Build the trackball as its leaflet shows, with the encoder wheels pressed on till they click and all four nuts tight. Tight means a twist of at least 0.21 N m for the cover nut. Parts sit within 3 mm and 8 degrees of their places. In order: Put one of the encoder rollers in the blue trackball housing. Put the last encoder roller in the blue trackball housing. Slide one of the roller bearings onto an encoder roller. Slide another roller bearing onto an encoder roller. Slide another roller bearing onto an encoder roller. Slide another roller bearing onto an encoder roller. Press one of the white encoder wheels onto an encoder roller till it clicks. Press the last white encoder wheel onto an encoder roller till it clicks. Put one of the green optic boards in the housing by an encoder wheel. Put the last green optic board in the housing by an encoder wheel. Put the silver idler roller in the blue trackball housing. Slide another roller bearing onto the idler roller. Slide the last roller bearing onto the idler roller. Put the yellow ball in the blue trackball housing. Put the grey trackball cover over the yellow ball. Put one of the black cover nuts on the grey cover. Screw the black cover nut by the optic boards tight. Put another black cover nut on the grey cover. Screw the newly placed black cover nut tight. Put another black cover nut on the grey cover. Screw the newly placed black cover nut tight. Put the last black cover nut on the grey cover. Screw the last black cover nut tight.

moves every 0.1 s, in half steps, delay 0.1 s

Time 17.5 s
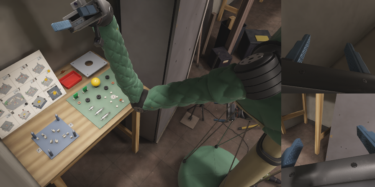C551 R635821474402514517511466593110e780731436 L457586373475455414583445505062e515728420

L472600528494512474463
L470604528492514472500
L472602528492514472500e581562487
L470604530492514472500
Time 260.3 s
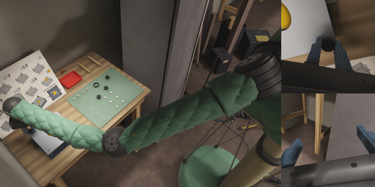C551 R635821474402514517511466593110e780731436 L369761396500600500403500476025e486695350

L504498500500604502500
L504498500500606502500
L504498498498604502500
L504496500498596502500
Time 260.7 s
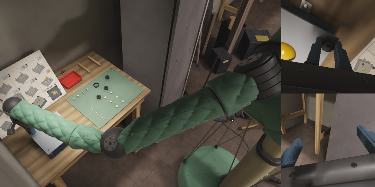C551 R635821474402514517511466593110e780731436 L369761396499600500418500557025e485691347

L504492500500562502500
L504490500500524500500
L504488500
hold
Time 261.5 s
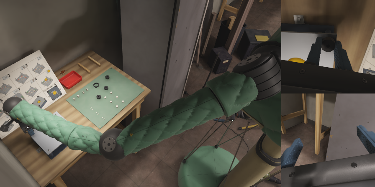C551 R635821474402514517511466593110e780731436 L369761396499600500437499578025e485690346

hold
hold
hold
hold
hold
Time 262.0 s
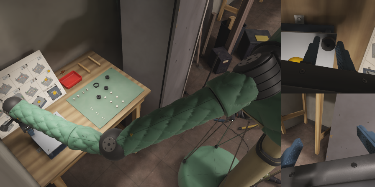C551 R635821474402514517511466593110e780731436 L369760396499600500437499578033e485690346

L502500502500474500500
L502500502500430500500
L504498500500400500500
L504496500500388500500
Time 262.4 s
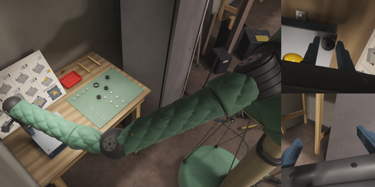C551 R635821474402514517511466593110e780731437 L369760396499600500415499553033e486692347

L504496500500386502500e501510514
L504496500500386502500
L502496498502388502500
L502496500502386500500
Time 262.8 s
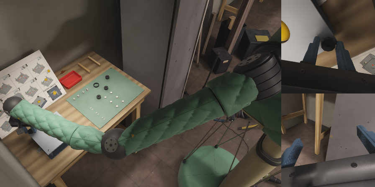C551 R635821474402514517511466593110e780731436 L369761396499600499401499484033e486694348

L504498500502388500500
L504496502500386500500
L504496500500388500500
L504496502500386500500
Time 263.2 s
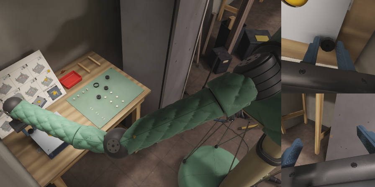C551 R635821474402514517511466593110e780731436 L369761396499600500456499410033e488698352

L504496500500388502500
L502496500500386502500
L504496500502388502500
L504498500502386500500e501510524
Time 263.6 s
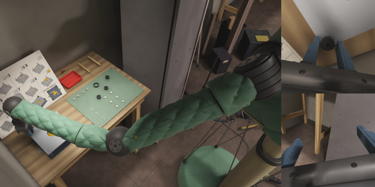C551 R635821474402514517511466593110e780731436 L369761396499600499536500407033e489703356

L502496500500386500500
L502496500500388500500
L504496500500388502500
L504496500500386502500
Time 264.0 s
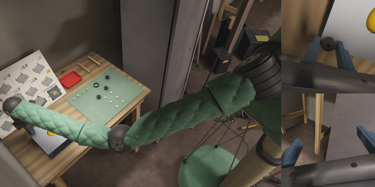C551 R635821474402514517511466593110e780731436 L369761396500600500593500464033e491706360

L504496502500388502500
L504496500502388500500
L504496500500412500500
L502496500500458500500
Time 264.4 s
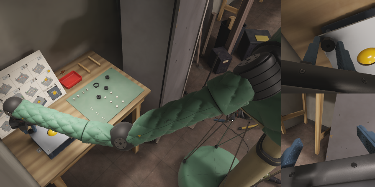C551 R635821474402514517511466593110e780731436 L369761396499600500593500536033e492709365

hold
hold
L504494500498500502467
hold
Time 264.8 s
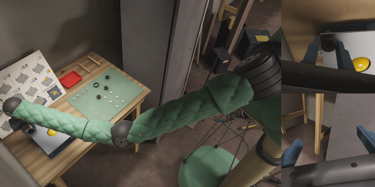C551 R635821474402514517511466593110e780731436 L369761396500600500585500553033e492710366

L504496500500500500500
hold
hold
hold
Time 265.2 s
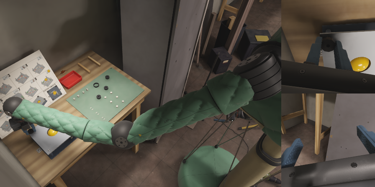C551 R635821474402514517511466593110e780731436 L369761396499600500585501553026e492710366

L502496500500526500500
L502496500500570500500e489480485
L502496500500602500500
L502496498498612500500
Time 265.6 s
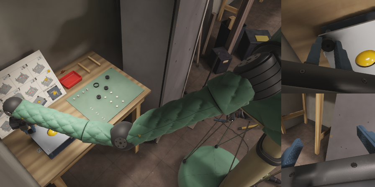C551 R635821474402514517511466593110e780731436 L369761396499600500599501513025e491707363

L502496498498614500500
L502496500498614500500
L502496500498614500500
L502496500498614500500
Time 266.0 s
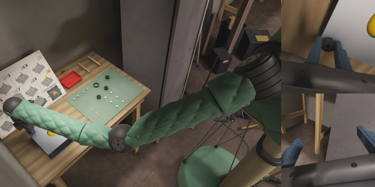C551 R635821474402514517511466593110e780731436 L369761396499600500576501435025e490704358

L502496500498614500500
L502496498498614500500e491474483
L502496500498614502500
L502496498496616502500
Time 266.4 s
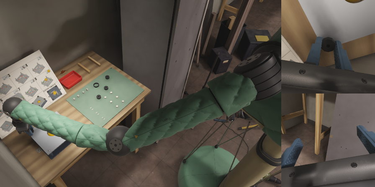C551 R635821474402514517511466593110e780731436 L369761396499600501504501400025e488700353

L502496500496616502500
L502496500498616500500
L502496500498614500500
L502496500498612502500
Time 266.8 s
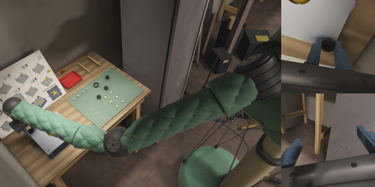C551 R635821474402514517511466593110e780731436 L369761396500600500428500430025e487696351

L502496500498616502500
L502496500498614502500
L502496500498612502500
L502496500498614502500
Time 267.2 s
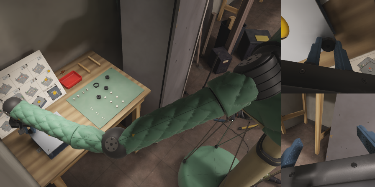C551 R635821474402514517511466593110e780731436 L369761396500600500400500507025e486693349

L502496500498612502500
L502496500498614502500
L502496500498588502500
L504496500498544502500
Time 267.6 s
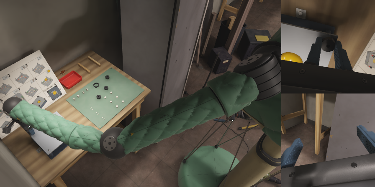C551 R635821474402514517511466593110e780731437 L369761396499600500429500570025e485691347

hold
hold
L504496500500500500510
L504496500500500500508
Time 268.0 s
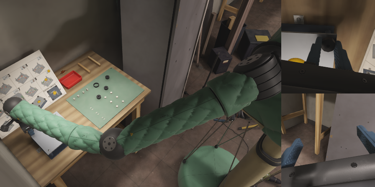C551 R635821474402514517511466593110e780731436 L369761396499600500437499578025e485691347

hold
hold
L502494498500492500500
L502494498500454500500
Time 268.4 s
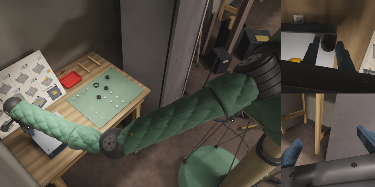C551 R635821474402514517511466593110e780731436 L369762396499600500436500577033e485691347

L502496500500412500500
L504496502502390502500e501510514
L504496502502386502500
L504494500500388500500
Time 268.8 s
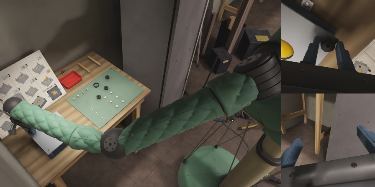C551 R635821474402514517511466593110e780731437 L369761396499600500401499515033e486693348

L504496500500386500500
L502494500500390500500
L504496500502390500500
L504496500502388502500
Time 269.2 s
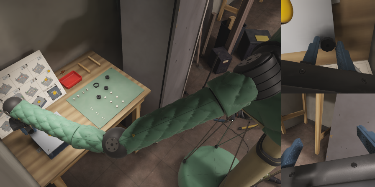C551 R635821474402514517511466593110e780731436 L369761396499600500422499437033e487696350

L504496498500386502500
L504496500500388500500
L504496502500386500500e499510524
L502494500500386500500
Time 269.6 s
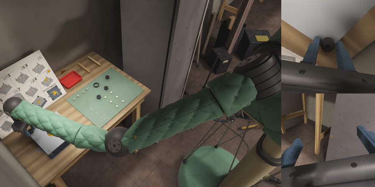C551 R635821474402514517511466593110e780731436 L369762396499600500485500401033e488699352

L502494500502388502500
L504496500502386502500
L504496500500388500500
L504496500500386500500
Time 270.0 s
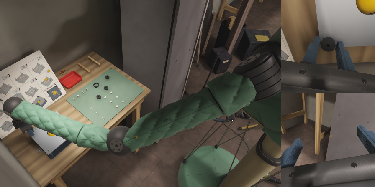C551 R635821474402514517511466593110e780731436 L369761396499600500563500422033e489703355

L504496502500388502500
L504496500500388502500
L504496500502386500500e502508528
L502494500502386500500
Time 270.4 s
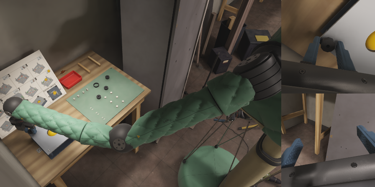C551 R635821474402514517511466593110e780731436 L369762396499600500600501505033e491707362

L502494500500394500500
L504496500500436500500
L504496500500476502500
L504496500498496502500
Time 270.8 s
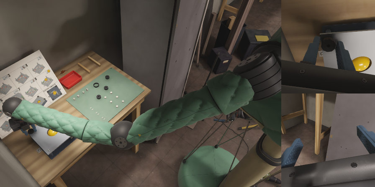C551 R635821474402514517511466593110e780731436 L369762396499600500585500553033e492709365

L504496500498500500467
hold
hold
hold
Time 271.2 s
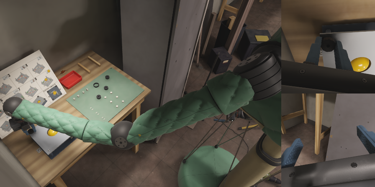C551 R635821474402514517511466593110e780731436 L369762396500600499585501553026e492709365

L502494500500508500500
L502494500500546500500
L502494500500588500500
L502494500500610500500
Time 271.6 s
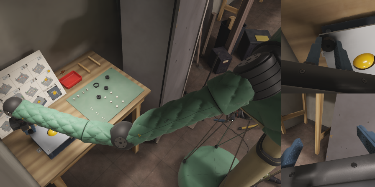C551 R635821474402514517511466593110e780731436 L369762396500600499595501533026e492709365

L502494500500614500500
L502494500498614500500e489476479
L502494500498614500500
L504494500498614500500
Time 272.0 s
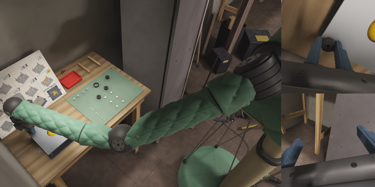C551 R635821474402514517511466593110e780731436 L369762396499600500582500443026e490704358

L504494500498612500500
L504494500498612500500
L504494500498612500500
L504494500498614500500
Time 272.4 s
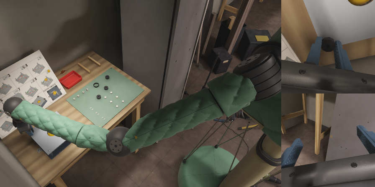C551 R635821474402514517511466593110e780731436 L369762396499600500523500403025e489702354

L504494500498612500500
L504494500498610500500
L504494500498612500500
L504494500498612500500
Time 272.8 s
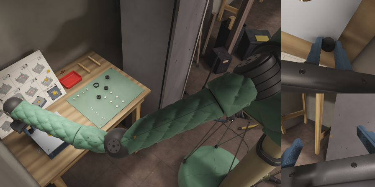C551 R635821474402514517511466593110e780731436 L369762396499600501435500424025e488697350

L504494500498612500500
L504494500496612500500
L502494500498614500500e488476501
L502494500498614500500
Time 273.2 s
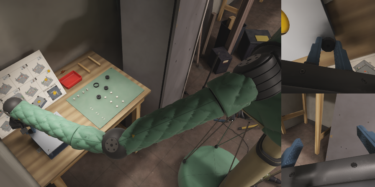C551 R635821474402514517511466593110e780731437 L369762396499600500400499497025e486693348

L502494498498614500500
L502494500498612500500
L502494500498604500500
L502494500498566502500
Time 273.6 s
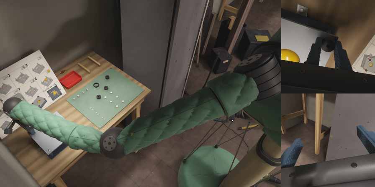C551 R635821474402514517511466593110e780731436 L369762396500600500423499564025e485691347

L502494500498524502500
hold
hold
L502494500500500500510
L502494500500500500508
